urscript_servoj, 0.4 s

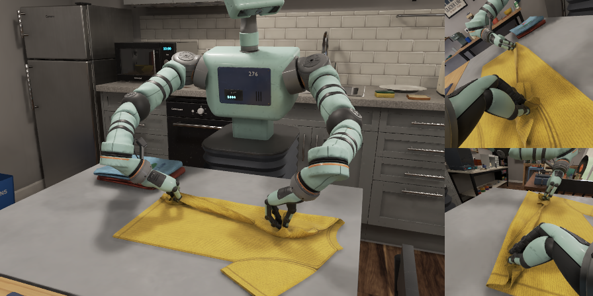R joints 77 26 -64 41 154 -106 -11, 519 -65 826, -64 0 -77, 14 98 -11, 0, tips 11 29 105, 18 40 105, 3 41 106. L joints 66 37 -30 41 129 -116 -33, 583 239 829, -26 0 -97, -9 100 3, 0, tips 13 -30 105, 18 -42 106, 5 -43 106. Torso joints 207. Base. Camera 1370 388 1242, -90 -34 -28, -35 94 0
servoj([1.3395, 0.4551, -1.1176, 0.7100, 2.6921, -1.8453, -0.1879]) # right
rq_move(255) # right
set_thumb([0.011, 0.029, 0.105]) # right
set_index([0.018, 0.040, 0.105]) # right
set_middle([0.003, 0.041, 0.106]) # right
servoj([1.1606, 0.6410, -0.5308, 0.7243, 2.2481, -2.0220, -0.5735]) # left
rq_move(254) # left
set_thumb([0.013, -0.030, 0.105]) # left
set_index([0.018, -0.042, 0.106]) # left
set_middle([0.005, -0.043, 0.106]) # left
set_torso([0.207])
set_base([0.000, 0.000, 0.0000])

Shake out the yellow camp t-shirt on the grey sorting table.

servoj([1.3876, 0.6022, -1.0949, 0.9830, 2.6946, -1.7992, -0.0481]) # right
set_thumb([0.018, 0.069, 0.082]) # right
set_index([0.014, 0.016, 0.090]) # right
set_middle([0.005, 0.026, 0.097]) # right
servoj([1.1669, 0.7544, -0.5149, 0.9636, 2.3491, -2.0745, -0.3832]) # left
rq_move(255) # left
set_thumb([0.019, -0.069, 0.083]) # left
set_index([0.014, -0.017, 0.090]) # left
set_middle([0.004, -0.030, 0.098]) # left
set_torso([0.172])
set_base([0.000, 0.000, 0.0003])
